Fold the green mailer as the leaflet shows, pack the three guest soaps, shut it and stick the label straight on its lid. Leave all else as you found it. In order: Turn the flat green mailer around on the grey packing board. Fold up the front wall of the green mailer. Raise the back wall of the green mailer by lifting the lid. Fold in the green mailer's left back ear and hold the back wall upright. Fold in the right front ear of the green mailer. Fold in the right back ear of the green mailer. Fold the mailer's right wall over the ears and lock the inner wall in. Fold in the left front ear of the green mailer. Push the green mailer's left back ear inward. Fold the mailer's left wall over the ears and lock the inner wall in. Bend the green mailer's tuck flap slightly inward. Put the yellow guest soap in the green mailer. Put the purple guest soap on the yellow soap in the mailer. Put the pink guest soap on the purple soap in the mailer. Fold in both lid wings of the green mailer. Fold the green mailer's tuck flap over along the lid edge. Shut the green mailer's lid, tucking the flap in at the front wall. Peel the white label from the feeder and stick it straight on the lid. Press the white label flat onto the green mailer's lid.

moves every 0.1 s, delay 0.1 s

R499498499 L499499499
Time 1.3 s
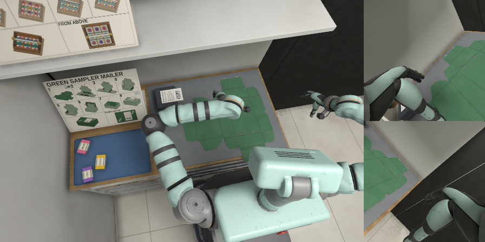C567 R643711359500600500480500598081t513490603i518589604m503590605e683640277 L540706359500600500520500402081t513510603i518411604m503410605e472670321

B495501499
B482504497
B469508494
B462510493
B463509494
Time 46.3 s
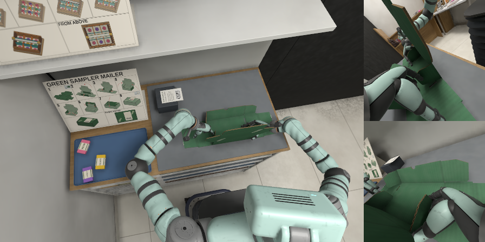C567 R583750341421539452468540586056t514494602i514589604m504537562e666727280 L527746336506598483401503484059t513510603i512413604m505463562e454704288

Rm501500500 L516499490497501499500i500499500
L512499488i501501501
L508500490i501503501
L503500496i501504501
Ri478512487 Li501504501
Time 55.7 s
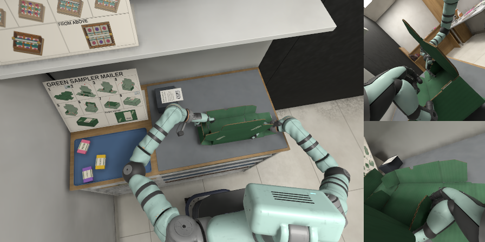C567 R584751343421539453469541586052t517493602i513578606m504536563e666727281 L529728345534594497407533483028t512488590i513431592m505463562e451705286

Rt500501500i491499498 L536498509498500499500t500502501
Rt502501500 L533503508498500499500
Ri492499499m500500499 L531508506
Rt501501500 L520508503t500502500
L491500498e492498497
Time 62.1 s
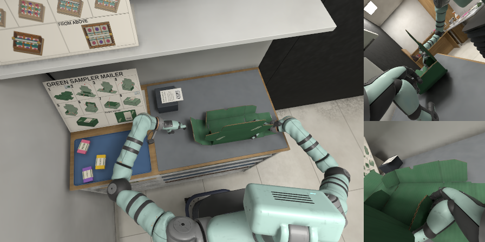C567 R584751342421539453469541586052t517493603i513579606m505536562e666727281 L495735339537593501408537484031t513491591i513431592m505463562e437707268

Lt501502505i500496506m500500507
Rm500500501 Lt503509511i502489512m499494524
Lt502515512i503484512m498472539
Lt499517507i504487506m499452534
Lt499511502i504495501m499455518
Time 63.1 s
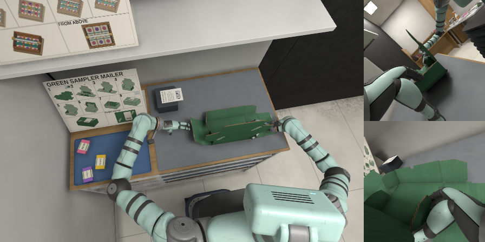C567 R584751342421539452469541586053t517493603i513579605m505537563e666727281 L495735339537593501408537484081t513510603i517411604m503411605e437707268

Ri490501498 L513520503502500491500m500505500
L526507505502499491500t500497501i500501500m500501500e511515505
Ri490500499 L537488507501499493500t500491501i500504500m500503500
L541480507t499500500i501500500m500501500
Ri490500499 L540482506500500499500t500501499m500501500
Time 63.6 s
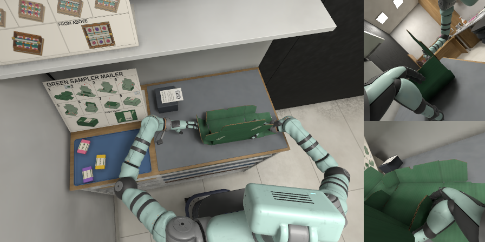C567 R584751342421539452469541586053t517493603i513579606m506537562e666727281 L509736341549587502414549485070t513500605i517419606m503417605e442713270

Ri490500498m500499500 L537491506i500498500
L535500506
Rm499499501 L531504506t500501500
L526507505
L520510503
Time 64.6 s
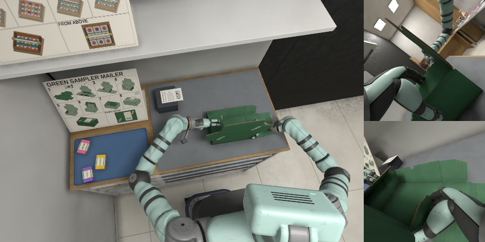C567 R584751342421539453469541586053t517493603i513579606m505537563e666727281 L534737346552584519416554493074t513504604i518417606m503418605e454720278

L499503531520517498500
L497502532513524498500i500502500m500501500
Rm500500499 L497501532516521496500
Ri490500498 L499501529522513491500i500505501e544488528
L504502514523505483500e538509508
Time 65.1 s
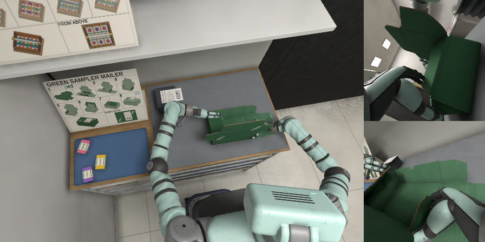C567 R584751343421539453469541586052t517493603i513578606m505537562e666727281 L535737363568568528427557539076t513504604i518414605m503417605e472719291

Ri490501498 L508503501520500479500i500505501e527521494
Ri490502498 L505502498512498486500i500504500e515515493
L502501499504498495500i500503500
hold
Rm500500501
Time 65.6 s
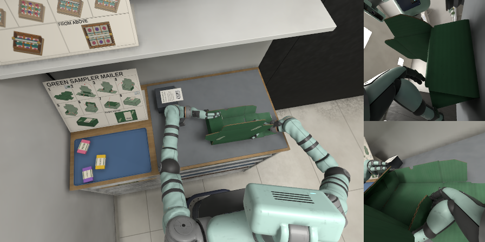C567 R584751342421539453469541586052t517493603i513578606m505537562e666727281 L538737364582542539443562553073t513504604i517419605m503417605e484724291

Ri489503497 L499500500500500501500i501500501
L500499496496504505500
L502497493492507508500
L503497491490508510500e502489509
L502497490489509510500i502499500e505487510
L503496490489509510500t502494502
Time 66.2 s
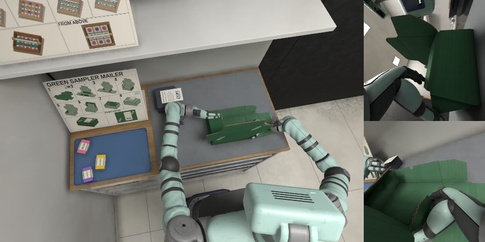C567 R584751342421539452469541586052t517492603i513578606m505537563e666727280 L538737362580553527441562552078t511509603i517419606m503417605e484721293

L504496490490509510500t503492503
L504497493494506506500t503489503
hold
Rm501499500 Lt500489502i500504501m500502500
Rm501499499 Lm500503500
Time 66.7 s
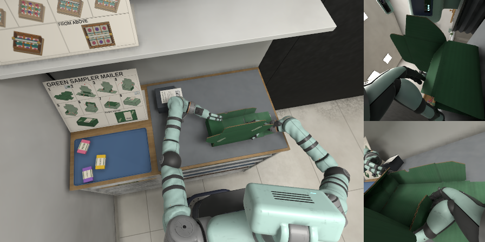C567 R584751342421538451468542585053t516492602i513578606m505537563e666727281 L539737358575566510439561551074t513504605i518418606m503417605e486715297

Lt500492501i499505501m500503500
L499499498497500504500t500493500i499505500m500503500
L498500496494501509500t500493500i500506500
Rm500501500 L498502497494501509500t500493500i500507500m500503500e503497502
L498502499497499507500t501493500i500507500m500504500
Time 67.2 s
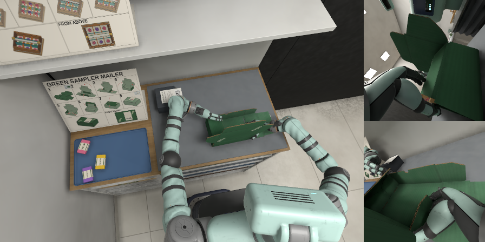C567 R584751342421538451468542585052t516492602i513578606m506536562e665727281 L539737357570571507436559549060t512494606i517422606m503421605e485714297

Rm499501500 L498503500499498507500t502492499i500508500m500505500
L498503501500498507500t502492499i500509500m500505500
Ri489503498 L498503501501497507500t502491498i500510499m500506499
Rm500500501 L498503501502495506500t502488497i500513498m500510499
Rm500500501 L498502501503495507500t502489497i500513498m500510499
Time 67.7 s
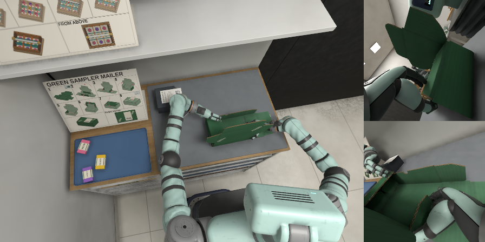C567 R584751342421538451468542585053t516492602i513578606m505537562e666727281 L538739357560580507427551546042t512484605i517430606m504428605e485715297

L498503500503495507500t501494499m500508500
Ri489504497 L498505499506495506500t501498500i500505500m500505500
L497508497511496504500t501501500i500501500m500503500
Ri489505497 L498511496513495503500t502502501
L499513497513493504500t502502501m500502500
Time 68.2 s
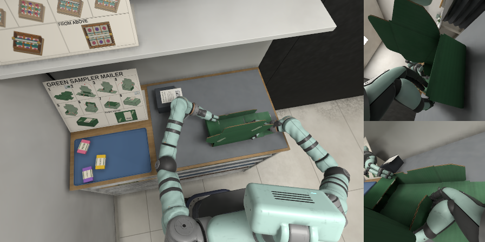C567 R584751342421538451468542585053t516492603i513578606m505537563e666727281 L537742358549584522418537543024t511477603i517440605m504439605e480722292

Ri489506496 L499514497513492505500t502502501
L499513497513493506500i501501501m500500501
L499509498509496504500t503500500
Rm500499500 L500504499504498501500
Li500501500
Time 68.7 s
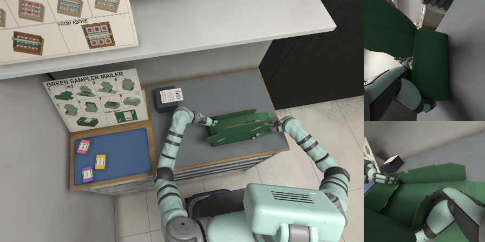C567 R584751342421538451468542585053t516492603i513578605m505537563e666727281 L536748357539580546411520540029t510481604i518439605m504440605e477732282

L500500500500500500500t503499500
Ri489504498m500500499
L500501500501500508500t501500500
L500502500503500521500t499500500i501500500
Ri489504497 L500502500505501529500i501500500
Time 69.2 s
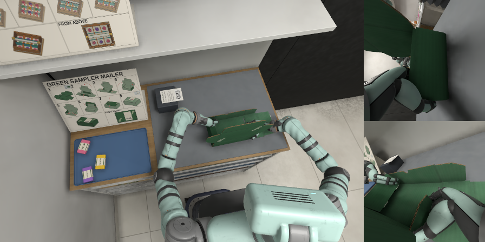C567 R584751342421538451468542585052t516492603i513578606m505536562e666727281 L536749358535581548410515540030t511482604i517439606m504440605e477732282

L500503500506502530500
L498504501505503523500
L496505502502503512500i500501500
L496505500500496499500t500499500
L496505497502486488500i500503500e497521480
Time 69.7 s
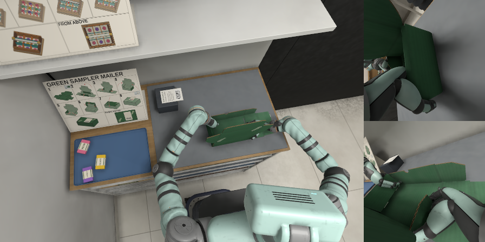C567 R584751342421538451468542585052t516493603i513578606m505536562e665727281 L535750358501583556414472543032t511483604i518437606m504440605e477725288

L496504495503479483500i500504500e497530470
Rm500501501 L496504494504476481500
Ri489503497 L496504493505476480500
L496505492505477481500i500504499m499504499
L496505494505483486500t501498500
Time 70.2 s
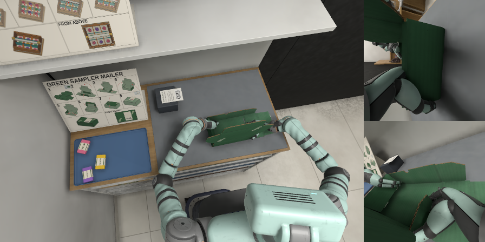C567 R584751342421538451467542585053t516493603i513578606m505537563e665727281 L534751356503581558400499507034t510483604i517437606m504437606e476738275

Ri489502498 L496505496505492493500m499504499
Li500504499m499504499
Ri489501498
Ri489501498m500500499 Lt502500500
Lt502496500i500502500m500506500
Rm500499499 Li500501500m500505500
Ri489500498m500499500 L496506498t501496500m500505500
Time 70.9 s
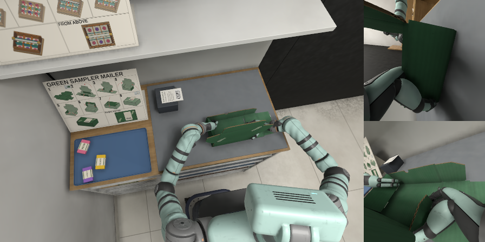C567 R584751342421538451467541585053t516492603i513578606m505537562e665727281 L534752355504580559401511491028t512480604i517438606m504441606e478743269

Lt501492499i500507499m500503499
Lt503478493i500517496m500508497
Lt505466484i499525491m500513494
Lt505464482i499525491m500512495
Ri489499499 Lt505464482i499523491m500512496
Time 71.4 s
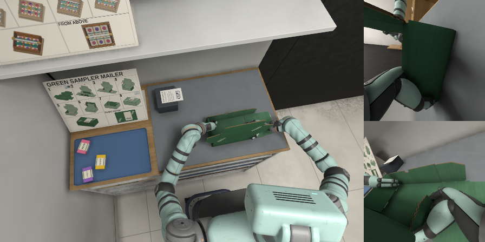C567 R584751342421538451467541585052t516492603i513578606m505536562e665727281 L534752355502580559401510489018t512476604i517445604m504446604e478743269

L496506498
hold
hold
Ri489501498 L495505499
Ri489502497
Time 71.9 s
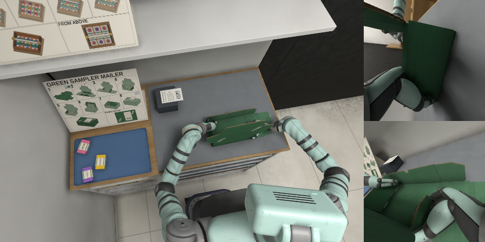C567 R584751342421538452468541585052t516492603i513577607m505536562e665727281 L533752355501581559401509488014t512475604i513448603m503449604e478743269

L495505498
Ri489503497m500501500
hold
Ri489504497
hold
Ri488504497
hold
Ri488503497m500500501
hold
Rm500499500 L495504499
L494503498
hold
L494502499
Ri489502498
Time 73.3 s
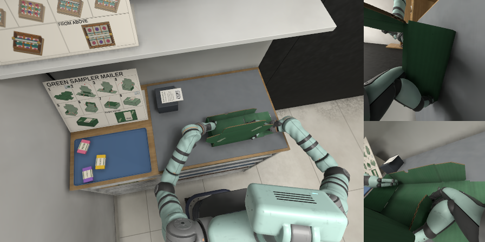C567 R584751342421538451467541585052t516493603i513578606m505536562e665727281 L533752355500581559401509488013t512474604i514448604m504449604e477743269

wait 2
L495504498t505469484i503517493m500508496
L495505498t504474488i503513495m500506497
L494507498t503477491i502511496m500504498
L494508498t503480492i501509496m500503498
L495510498t503482493i501508497
Rm500501500 L495511498t503483494i501507498m500502499
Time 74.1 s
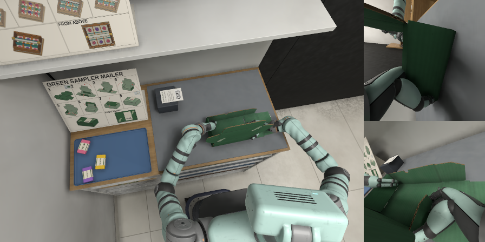C567 R584751342421538451468541585052t517493603i513578606m505536562e665727281 L533752355500581559401509488014t512474604i516447604m504448604e477743268

Lt502484495
Lt502485495i500506498
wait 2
L494512499t502486495m500502499
Rm499500500 Lt502486496
L494513499
Rm500499500 Le502508487
Ri488502498m500499500 L494514499
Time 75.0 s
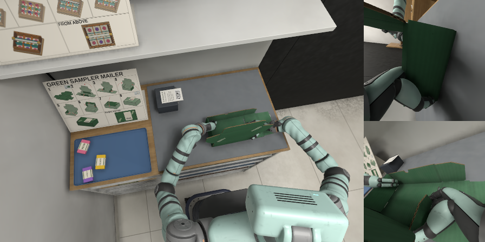C567 R584751342421538451468541585052t517493603i513578606m504537562e665727281 L533752355500581559401510487015t512475604i517447604m504448604e477743269

hold
hold
L494512499t504476491i500511496m500505498
Ri488503497 L494511499t506466483i500519492m500509496
Ri488504496 L494510499t506466482
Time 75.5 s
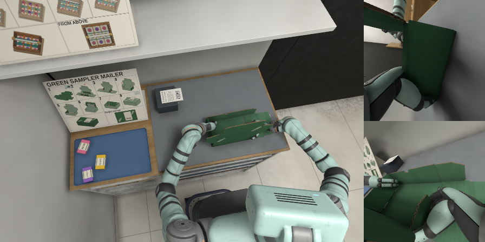C567 R584751342421538452468541585051t517493603i513577607m505536562e665727281 L533752354500581559401510487014t512475604i517448604m504448604e478743268

Ri488505496m501500500 L495509499t506464481i498520491m500510496
L495508498
Ri488505497 L495506498
L495505498i494515493
Rm500501500 L495504498
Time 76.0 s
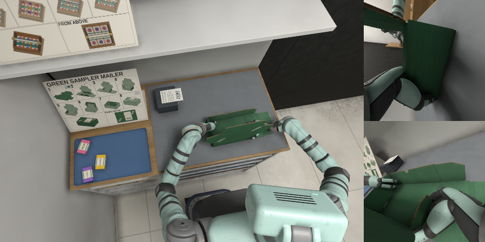C567 R584751342421538451467541585052t517493603i513578606m506536562e665727281 L533752355500580560401509487008t512473604i523453603m504453602e478743268

L495503498
L495502498
Ri488506496
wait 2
L496504499t504470485i495512493m500505498
L496505499t503474489i495510495m500503499
Ri488505497m499499500 L495507499t503477490i497508496m500502499
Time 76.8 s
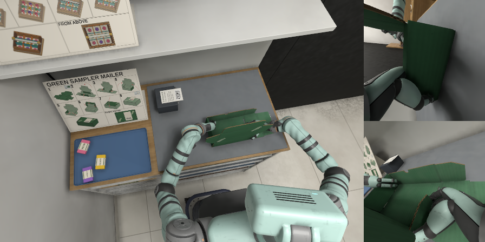C567 R583751342421538451467542585052t517493603i513578605m505537562e665727281 L533752354500580560401509488008t513473604i519452604m503452603e478743268

L495508499t503479492i500507497m500502499
Ri488504497 L495510499t502481493i500506498m500501500
L495511499t502482494i499505498
Ri488503497 Lt502483494
Li500505498
Lt503484494i500504498
Ri488503498 Lm500501500
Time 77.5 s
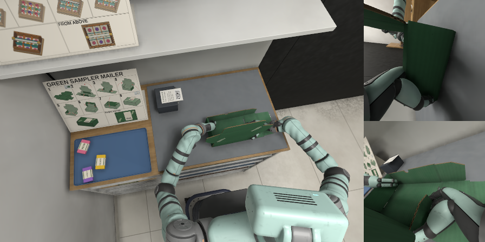C567 R583751342421538451467542585052t517493603i513578606m505536562e665727281 L533752354500581559401510487010t512474604i517451604m503451603e478743268

Rm501500500 Lt503484495
Ri489502498 L495512500
Rm501501500 L495513500
hold
Ri488503497 Lt503484495i500504499
hold
Ri488504497m500500501
L495513500
L495514500
Rm499500500 L495515500
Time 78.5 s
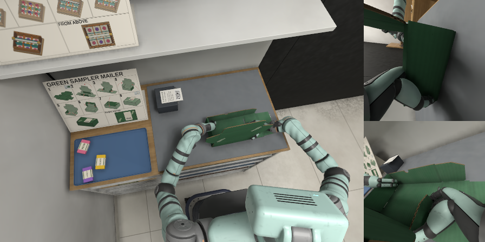C567 R583751342421538451468541585052t517493603i513578606m506537563e665727281 L533752354500581559401510487011t511474604i517451604m503451604e478743268

Ri488504497
hold
Ri488505496
hold
Lt503481493i500505498
L495514500t505471486i500513494m501506497
Rm500499499 L495512500t506464481i499517492m501508496
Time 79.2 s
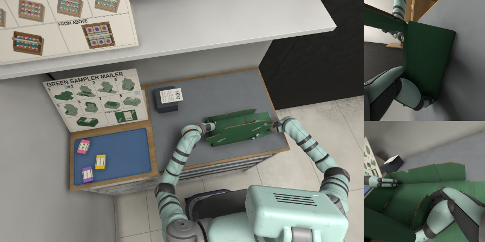C567 R583751341421538451467542585052t517493603i513579605m505537563e665727281 L533752354500581559401510487011t511474604i517451604m503451604e478743268

Ri488504497 L495511500t507465481i499516492
Ri488504497 L495510499t507463480i497515493m500508497
Ri488503498 L495508499t506464480i495513493
Rm501500500 L496507499i498514492
L496506500i500515492
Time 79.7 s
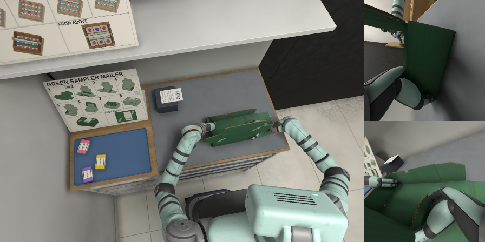C567 R583751342421538451467542585052t517493603i513578606m505536562e665727281 L532752354499581559401509486004t511472604i517455603m504455603e478743268

L496504500
L495503500
Rm500501500 L496502500
Ri488505496 L496502499
hold
Ri488506496m499500501
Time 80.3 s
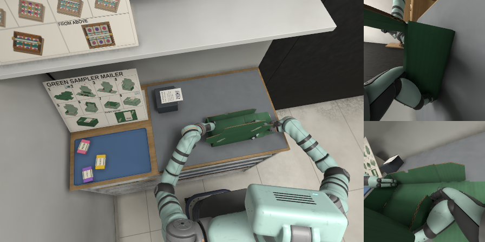C567 R583751342421538451468542585052t516493603i513577606m506537562e665727281 L532752354499580559401509487004t512472604i516455603m504455603e477743268

hold
hold
Ri488505497 L496504500t505467482i500513493m500506496
L496505500t504473488i501509496m500503498
Ri488504497 L496506499t503478491i499505497m500501499
L496508499t502481493i497502499m501500500
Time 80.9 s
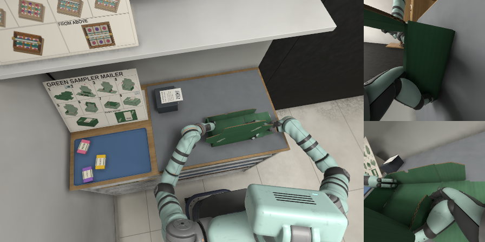C567 R583751342421538451467542585052t517493603i513578606m505537563e665727281 L532752354500580560401509487004t512472604i521456603m504455603e477743268

L496510499t502484494i498501499m500499500
L496511499t502486495
Lt502487496i499501500
Ri489503498m501500499 L495511500t502488496i500501500m500500501
Lt502488497
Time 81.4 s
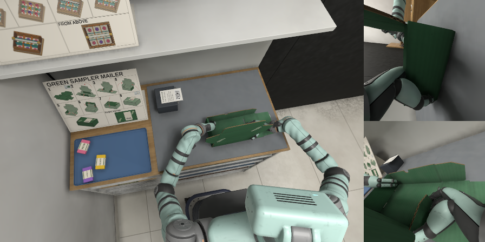C567 R583751342421538451467542585052t517493603i513578606m505537563e665727281 L532752354500580559401510487008t512473604i517453603m504453603e477743268

Li500501500
Lt502489497
L495512500m500499500
L495513500i500501500
Ri488504497
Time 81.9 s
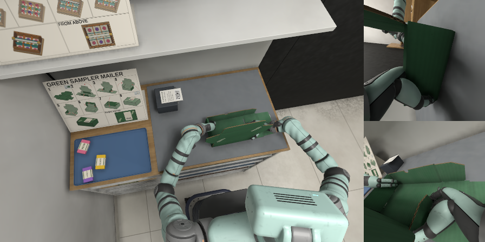C567 R583751342421538451468541585052t517493603i513578606m506537562e665727281 L532752354501580559401510488009t512474604i517452604m504452604e477743268

Rm499500500 Lt502489497i500501499
Rm499500501
Ri488505496
hold
L495514500
L495515500
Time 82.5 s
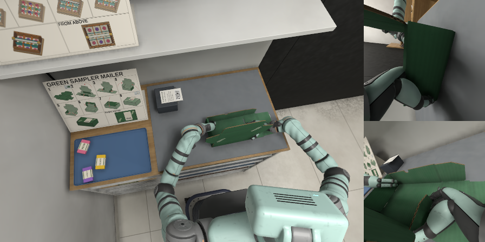C567 R583751341421538451468541585052t517493603i513578606m505537563e665727281 L532752354501581559401510488011t511474604i517451604m504451604e477743268

Ri488504497
hold
Ri488503498
Rm500500499
Ri489502498 Lt503488496i500503499m500502499
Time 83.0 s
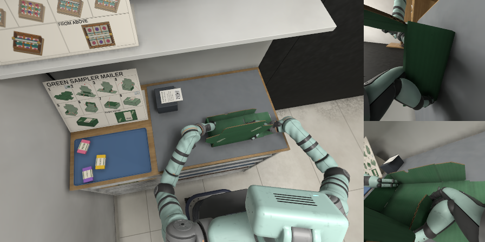C567 R583751341421538451467542585052t517493603i513578606m505537563e665727281 L532752354500581559401510487011t511474604i517451604m504451604e477743268

L495513501t504477491i500510496m500505498
Ri488503497m501500500 L495512501t506465482i499518492m500509495
Ri488504497 L495510500t507463479i499518491m500510495
L495509500t507463479i498515492
L496508500e501507489
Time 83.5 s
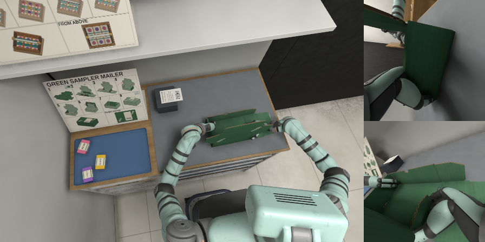C567 R583751341421538451468541585052t517493603i513577606m506537562e665727281 L532752354500581559401509487004t511472604i519456602m503455602e477743268

Ri488505496m500499500 L496506500
L496505500
Ri488506496 L496504500
Rm499500500 L495503500
Ri488505497 L495502500
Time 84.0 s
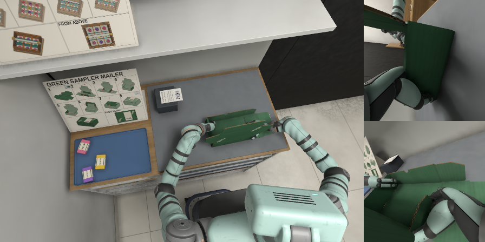C567 R583751342421538451468542585052t517493603i513577606m506536562e665727281 L532752354500581559401509487004t512472604i518456603m503455603e478743268

L496501500
hold
hold
Ri489504497m500501501 L496503500t505466482i498514493m501506497
L496505500t504471486i498511495m501505498
L496506500t503474489i498508496m501503499
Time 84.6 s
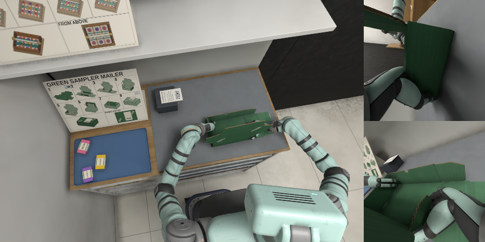C567 R583751342421538451468542585052t517493603i513577606m505536562e665727281 L532752354500580560401509488004t512472604i519455603m503455603e477743268

L496508500t503477490i499507497
Ri489503498 L496509500t503478491i500506497m500502499
Ri489502498 L496510500t503480492i500505498
Rm501500499 Lt502481493i500504498m500501499
hold
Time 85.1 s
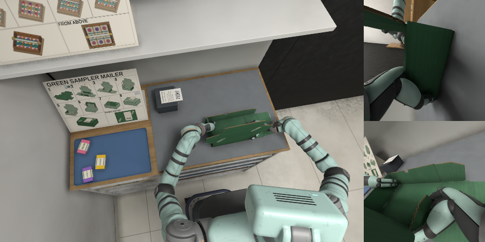C567 R583751341421538451468542585052t517493603i513577606m505537563e665727281 L532752354500580560401510488005t512472604i517455603m503455603e477743268

Ri489502498 L495510500t503482494i500503499
Ri489501498 Lm500501500
hold
L496511500t503483494
L496512500
Rm499500500 L495513500
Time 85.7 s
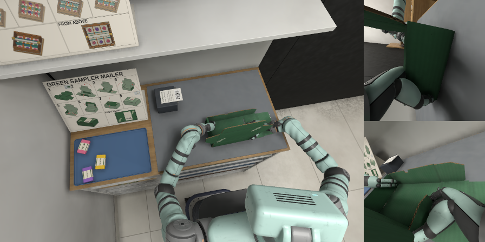C567 R583751342421538451468542585052t517493603i513577606m506537562e665727281 L532752354500580560401510487006t512473604i517455603m503454603e477743268

L495514501
Lt503483494
hold
hold
L496514501
